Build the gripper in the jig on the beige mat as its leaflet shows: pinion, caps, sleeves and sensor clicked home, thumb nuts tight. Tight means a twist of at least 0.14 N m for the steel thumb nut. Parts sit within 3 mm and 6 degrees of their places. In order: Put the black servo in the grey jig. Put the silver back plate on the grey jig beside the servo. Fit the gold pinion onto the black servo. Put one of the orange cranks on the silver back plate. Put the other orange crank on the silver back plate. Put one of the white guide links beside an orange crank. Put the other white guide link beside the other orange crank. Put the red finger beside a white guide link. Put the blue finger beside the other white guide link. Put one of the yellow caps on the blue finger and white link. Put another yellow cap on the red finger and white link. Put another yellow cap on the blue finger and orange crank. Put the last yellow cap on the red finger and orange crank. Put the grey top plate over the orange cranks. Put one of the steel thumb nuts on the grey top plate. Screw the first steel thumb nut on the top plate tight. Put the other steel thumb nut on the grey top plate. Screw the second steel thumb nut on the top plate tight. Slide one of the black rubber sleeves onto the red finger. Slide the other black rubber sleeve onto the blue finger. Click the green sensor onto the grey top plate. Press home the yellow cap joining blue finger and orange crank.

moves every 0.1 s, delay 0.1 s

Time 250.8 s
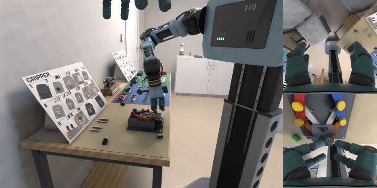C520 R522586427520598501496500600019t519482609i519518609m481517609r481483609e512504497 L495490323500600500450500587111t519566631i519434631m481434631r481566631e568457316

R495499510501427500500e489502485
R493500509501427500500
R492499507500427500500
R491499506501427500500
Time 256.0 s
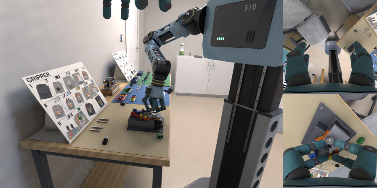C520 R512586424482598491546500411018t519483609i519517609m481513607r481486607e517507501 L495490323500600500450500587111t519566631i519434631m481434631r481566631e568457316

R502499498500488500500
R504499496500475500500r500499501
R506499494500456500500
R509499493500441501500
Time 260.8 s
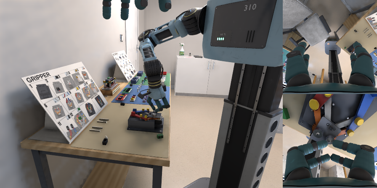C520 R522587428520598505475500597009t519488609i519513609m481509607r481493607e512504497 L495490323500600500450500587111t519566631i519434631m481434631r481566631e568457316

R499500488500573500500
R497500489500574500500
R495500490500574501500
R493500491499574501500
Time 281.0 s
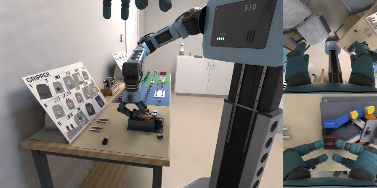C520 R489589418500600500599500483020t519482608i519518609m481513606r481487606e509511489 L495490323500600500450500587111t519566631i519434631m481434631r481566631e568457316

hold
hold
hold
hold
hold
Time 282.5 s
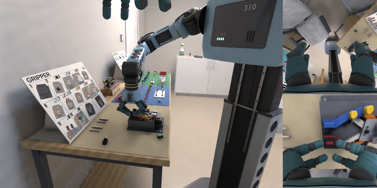C520 R489588418501600497598499483024t519480609i519520610m481514606r481486606e509510490 L495490323500600500450500587111t519566631i519434631m481434631r481566631e568457316

hold
Rt500499500i500502500m500506501r500494501
Ri500501500m500505502r500495502
R501499500t500500501m500504502r500496502
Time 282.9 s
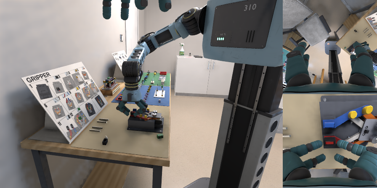C520 R489588418501600497598499483029t519478609i519522609m481520607r481480607e509510490 L495490323500600500450500587111t519566631i519434631m481434631r481566631e568457316

R501494500m500503502r500497502
R500489499500498500500i500499500m500501501r500499501
R496486492500490500500t500501500
R491487484501478500500
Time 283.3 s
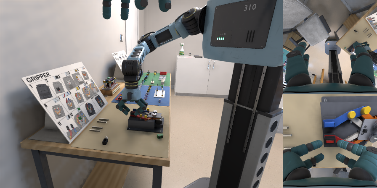C520 R489586418501600497599499484029t519477609i519522609m481522609r481478609e509510490 L495490323500600500450500587111t519566631i519434631m481434631r481566631e568457316

R484491473501464500500
R479495464501452501500
R477497461501444501500
R477498460501439502500
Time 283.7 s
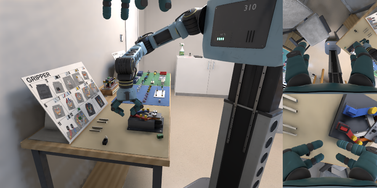C520 R483584409502600498596498526027t519478609i519522609m481522609r481478609e506511483 L495490323500600500450500587111t519566631i519434631m481434631r481566631e568457316

R477499460501437502500
R476500458500436502500
R475504457500439502500
R475510459500445502500
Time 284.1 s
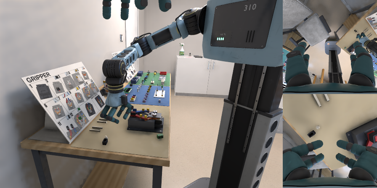C520 R474584393502600501546499589027t519478609i519522609m481522609r481478609e500513463 L495490323500600500450500587111t519566631i519434631m481434631r481566631e568457316

R482523469500461502500
R489533482499476502500
R496533493
R499525499
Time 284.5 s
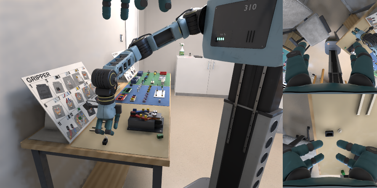C520 R469592385501600501512499599027t519478609i519522609m481522609r481478609e500514452 L495490323500600500450500587111t519566631i519434631m481434631r481566631e568457316

R501514501
R501506501
hold
hold
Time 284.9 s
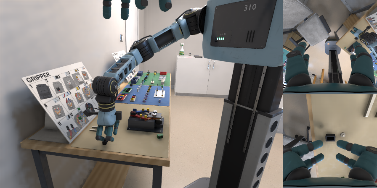C520 R468597385500600500511500599027t519478609i519522609m481522609r481478609e502516450 L495490323500600500450500587111t519566631i519434631m481434631r481566631e568457316

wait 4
R501502500
R501506501
R501510501500499500500
R501512502
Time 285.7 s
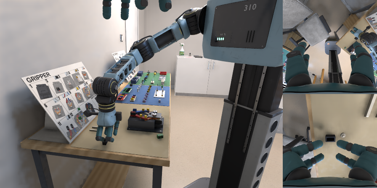C520 R468598385500600500511500599027t519478609i519522609m481522609r481478609e502517449 L495490323500600500450500587111t519566631i519434631m481434631r481566631e568457316

R501511501
R502509501t500505500i500495500m500495500r500505500
R501506500
Rt500505500i500495500
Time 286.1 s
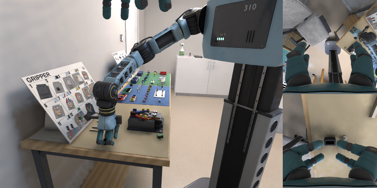C520 R468602385500600500510500600023t519481609i519520609m481520609r481480609e503518448 L495490323500600500450500587111t519566631i519434631m481434631r481566631e568457316

R501502500t500499500i500501500m500495500r500505500
Rt500501499i500498498m500499499r500501499
Rt500503498i500495497m500497498r500502498
Rt500505497i500493496m500497497r500503497
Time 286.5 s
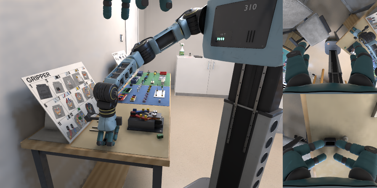C520 R468603385500600500510500599022t519481609i519520609m481516609r481484608e503519447 L495490323500600500450500587111t519566631i519434631m481434631r481566631e568457316

Rt500504498i500493497
hold
R501499501
Rm500499500r500501500
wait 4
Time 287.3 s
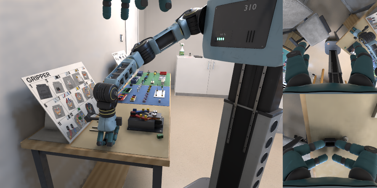C520 R468603385500600500510500600020t519482608i519519609m481512606r481488606e503519448 L495490323500600500450500587111t519566631i519434631m481434631r481566631e568457316

hold
R501499500
R501494500
R501487500
R501474501
R503462502500499500500
R507452511500493500500
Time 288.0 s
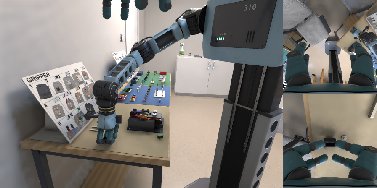C520 R468598385500600500510500600020t519482608i519519609m481512606r481488606e501516451 L495490323500600500450500587111t519566631i519434631m481434631r481566631e568457316

R512449522500485500500
R520461540501473499500
R526478553501462499500
R529492559501451499500
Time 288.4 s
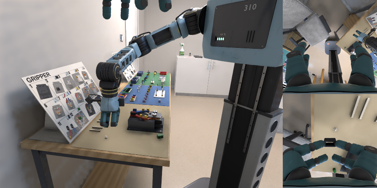C520 R472583394499600500490500599020t519482608i519519609m481512606r481488606e499509467 L495490323500600500450500587111t519566631i519434631m481434631r481566631e568457316

R529498557501444499500
R527500554502439499500
R527500553502439499500
R528500554502445498500
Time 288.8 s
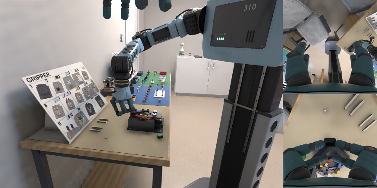C520 R481582413498600500432499573020t519482608i519519609m481512606r481488606e504504485 L495490323500600500450500587111t519566631i519434631m481434631r481566631e568457316

R528500555501453498500
R526502551501463499500
R522503542500471499500
R515507528501481499500
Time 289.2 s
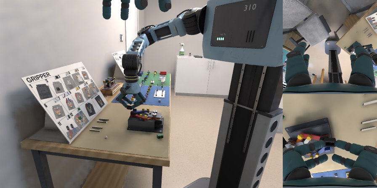C520 R490582430499600500404499528020t519482608i519519609m481512606r481488606e512497500 L495490323500600500450500587111t519566631i519434631m481434631r481566631e568457316

R508510514501490499500
R503509505
hold
hold
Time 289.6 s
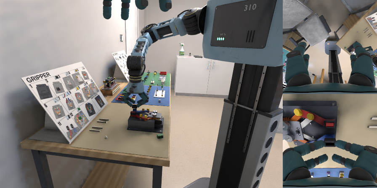C520 R492585436500600500401500516020t519482608i519519609m481512606r481488606e514497502 L495490323500600500450500587111t519566631i519434631m481434631r481566631e568457316

hold
hold
R502499500
hold
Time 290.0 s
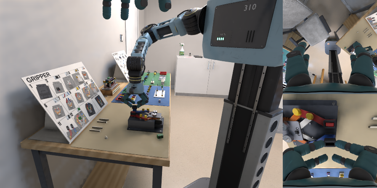C520 R493585436500600500401500516020t519482608i519519609m481512606r481488606e514497502 L495490323500600500450500587111t519566631i519434631m481434631r481566631e568457316

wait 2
R502500500499501501500
R502501500
R502502500
R501503500
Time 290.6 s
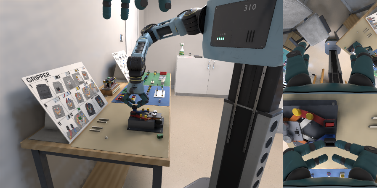C520 R493585436499600500401499517020t519482608i519519609m481512606r481488606e514497502 L495490323500600500450500587111t519566631i519434631m481434631r481566631e568457316

R501503500
hold
hold
hold
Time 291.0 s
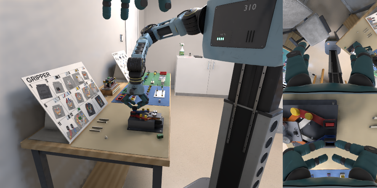C520 R493586436499600500401499517020t519482608i519519609m481512606r481488606e514497502 L495490323500600500450500587111t519566631i519434631m481434631r481566631e568457316

R501502500
R501504500
R501506500
R501506500
R501506500
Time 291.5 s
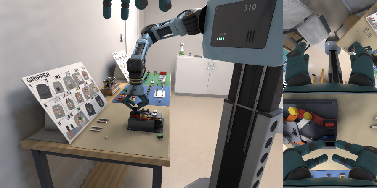C520 R493588436499600500401499517020t519482608i519519609m481512606r481488606e514498501 L495490323500600500450500587111t519566631i519434631m481434631r481566631e568457316

R501505499
R502503499
hold
R501499500
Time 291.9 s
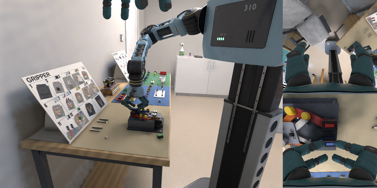C520 R493589436499600499401499517020t519483608i519519609m481512606r481488606e513498501 L495490323500600500450500587111t519566631i519434631m481434631r481566631e568457316

R501496500
hold
hold
hold
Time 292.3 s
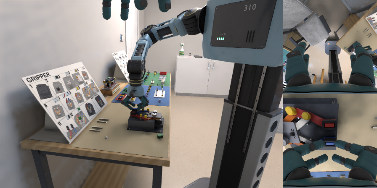C520 R493589436499600499401499517020t519482609i519519609m481512606r481488606e514498501 L495490323500600500450500587111t519566631i519434631m481434631r481566631e568457316

hold
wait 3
R501499500501500499500
R501500500502499499500
hold
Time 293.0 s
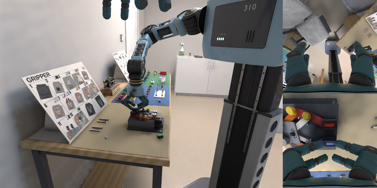C520 R493589436500600500401500517020t519482609i519519609m481512606r481488606e513498501 L495490323500600500450500587111t519566631i519434631m481434631r481566631e568457316

R501500500t500503499i500495497
Rt500501500i500498499
R501498500t500499500i500501500m500501500r500499500
Rt500497500i500503500m500503500r500497500
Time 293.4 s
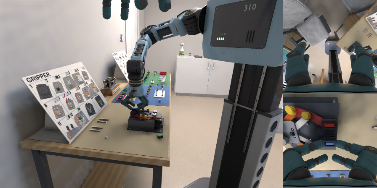C520 R492589436500600501401500516021t519482609i519519609m481512606r481488606e513498501 L495490323500600500450500587111t519566631i519434631m481434631r481566631e568457316

Rt500495499i500504500m500505500r500495500
hold
Rt500499500i500501500m500506501r500494501
Rm500505502r500495502
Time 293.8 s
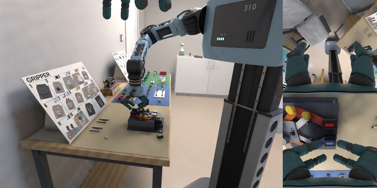C520 R492588436500600501401500516029t519477608i519522609m481516606r481484606e513498501 L495490323500600500450500587111t519566631i519434631m481434631r481566631e568457316

R502499500t500500501m500505503r500495503
R502494500
R503488499t500499500i500501500m500503501r500497501
R507482491502498500500
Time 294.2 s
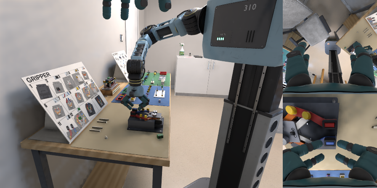C520 R493588436500600501401500516029t519477609i519523609m481522609r481478609e513498501 L495490323500600500450500587111t519566631i519434631m481434631r481566631e568457316

R515481481506494499500e488503486
R526485465510489499500m500501500e476513465
R535492452515485499500
R541497443520480500500
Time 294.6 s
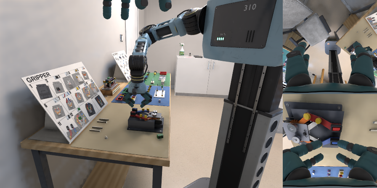C520 R497583431501600506401500510031t519477609i519523609m481523609r481477609e510499497 L495490323500600500450500587111t519566631i519434631m481434631r481566631e568457316

R544500439523477501500
R545503439522477502500
R543508443518480503500
R533521459512487503500
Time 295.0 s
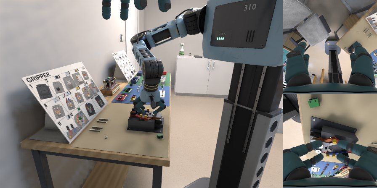C520 R512583410495594533402500483031t519477609i519523609m481523609r481477609e500512460 L495490323500600500450500587111t519566631i519434631m481434631r481566631e568457316

R520531476506493502500
R509532491502497501500
R503525498
R501514500
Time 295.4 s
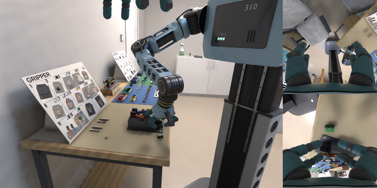C520 R518592401489591540403500474031t519477609i519523609m481523609r481477609e503518448 L495490323500600500450500587111t519566631i519434631m481434631r481566631e568457316

hold
hold
hold
hold
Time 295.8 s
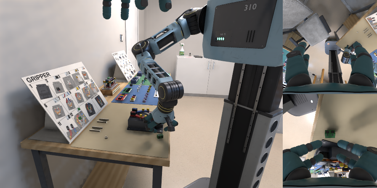C520 R518594401489591540404500473031t519477609i519523609m481523609r481477609e503519448 L495490323500600500450500587111t519566631i519434631m481434631r481566631e568457316

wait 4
R501500501
hold
hold
R500503501
R500506501
R500511501
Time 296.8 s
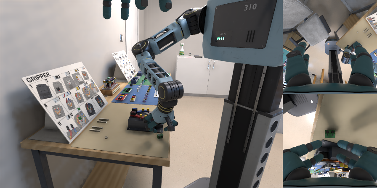C520 R518595401489591539404500473031t519477609i519523609m481523609r481477609e503519448 L495490323500600500450500587111t519566631i519434631m481434631r481566631e568457316

R501513501
R501513501
R501510501t500505500i500495500m500494500r500505500
R501506500m500490500r500510500
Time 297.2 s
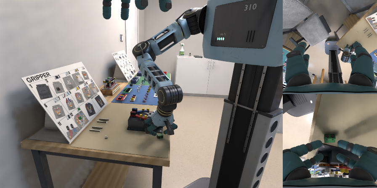C520 R518599401489591540404500474031t519477609i519523609m481523609r481477609e504520448 L495490323500600500450500587111t519566631i519434631m481434631r481566631e568457316

R501503500t500505500i500495500m500495500r500504500
R501501500t500505500i500495500m500495500r500505500
Rt500501500i500499499m500499500r500501500
Rt500501499i500497498m500497499r500503499
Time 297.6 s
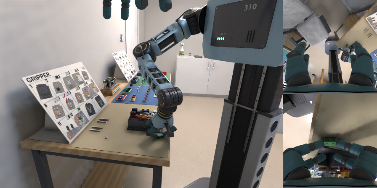C520 R518601401489591539404500473020t519482609i519519610m481516609r481484609e504521447 L495490323500600500450500587111t519566631i519434631m481434631r481566631e568457316

Rt500503497i500494496m500496497r500504497
Rm500496497r500504497
Rt500504498i500493497m500496498r500504498
hold
hold
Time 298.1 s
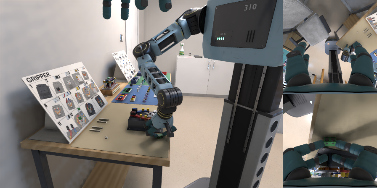C520 R518601401489591539404500473019t519483608i519518609m481511606r481488606e504521448 L495490323500600500450500587111t519566631i519434631m481434631r481566631e568457316

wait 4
R501495500
R501488501
R501475501500501500500
R500464502500504500500
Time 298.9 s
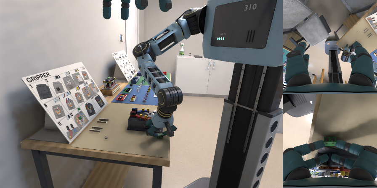C520 R518599401489591539404500473019t519482608i519518609m481510606r481489606e504520448 L495490323500600500450500587111t519566631i519434631m481434631r481566631e568457316

R500457506500516500500
R499458511500531500500
R498469517501547500500
R497482521501557499500
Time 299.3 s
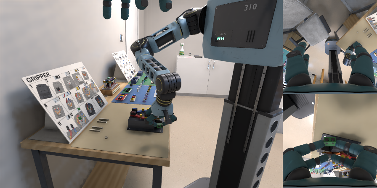C520 R518586403495592539401500488019t519482608i519518609m481510606r481489606e501516452 L495490323500600500450500587111t519566631i519434631m481434631r481566631e568457316

R497493524501563499500
R497497525500565500500
R497499526501566500500
R497499526500565500500
